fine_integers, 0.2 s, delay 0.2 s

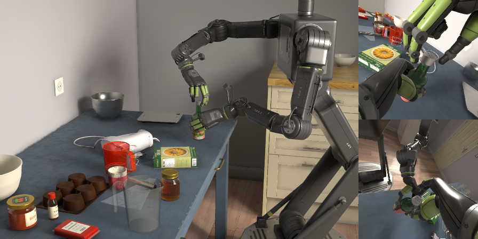R 455 -21 202, -1 -1 -100, -55 83 0, 55, tips 15 11 124, 24 81 125, 6 82 125, -10 40 66, -22 39 60. L 467 -34 107, 53 -68 -50, -79 -62 0, 32, tips 15 -19 124, 20 -64 125, 4 -69 125, -13 -74 121, -28 -70 109. Camera 588 2037 753, -2 -96 -29, -100 3 -1
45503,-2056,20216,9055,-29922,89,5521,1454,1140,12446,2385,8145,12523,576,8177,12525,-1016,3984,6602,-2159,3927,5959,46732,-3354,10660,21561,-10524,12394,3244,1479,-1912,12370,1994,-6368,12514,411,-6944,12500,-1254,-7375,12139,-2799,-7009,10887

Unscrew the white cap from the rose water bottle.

45382,-2138,20219,-1807,-31224,67,5511,1462,1150,12448,2390,8150,12520,574,8170,12529,-1033,4010,6548,-2065,3874,5979,46675,-3359,10789,21587,-10525,12366,1782,1675,-6010,10974,1966,-4261,11783,473,-5637,12000,-1194,-6828,12023,-2581,-6732,10856
